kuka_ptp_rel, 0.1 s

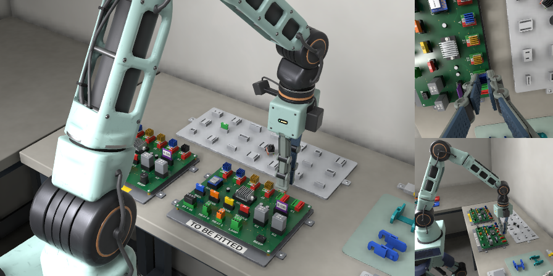R joints -7 22 -17 110 8 49 68, 472 -58 61, 0 0 -100, 99 14 0, 13. Torso joints 313. Base. Camera -336 -493 749, 66 51 -55, 63 -78 3

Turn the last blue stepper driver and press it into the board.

PTP_REL {A1 0.27, A2 -0.19, A3 0.00, A4 0.39, A5 0.32, A6 -0.27, A7 0.05}
GRIP(7.3)
